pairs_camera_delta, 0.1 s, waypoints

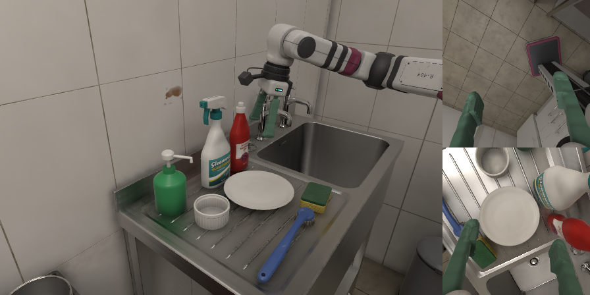R 104 -61 776, -20 88 42, -19 -46 87, 100. L 329 142 7, -1 90 44, -10 -44 89, 100. Camera 499, 1 -90 -44

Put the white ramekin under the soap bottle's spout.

R: position x=-19 y=+25 z=-3 rotation rx=+0.4 ry=+0.5 rz=-0.6 | L: position x=+0 y=+0 z=+0
